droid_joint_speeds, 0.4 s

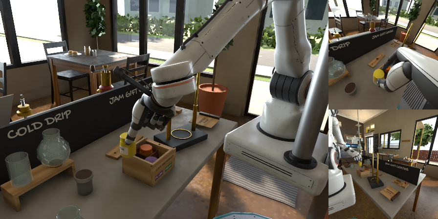R joints -83 23 104 -71 88 140, 315 492 970, 36 25 -90, 60 -80 2, 19, tips 21 39 176, 21 94 178, 9 64 89, -15 61 79, -31 60 72. Torso joints 514. Base. Camera -212 884 1322, 66 -65 -38, -69 -72 4

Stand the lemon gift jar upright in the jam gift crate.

[0.31, -0.67, 0.97, -0.29, -1.07, 0.10, 0.97, 0.000, 0.000, 0.000, 0.000, 0.000, 0.000, 0.000, 0.000, 0.000, 0.000, 0.000, 0.000, 0.000, 0.000, 0.000, 0.000, 0.000, 0.000, 0.000]
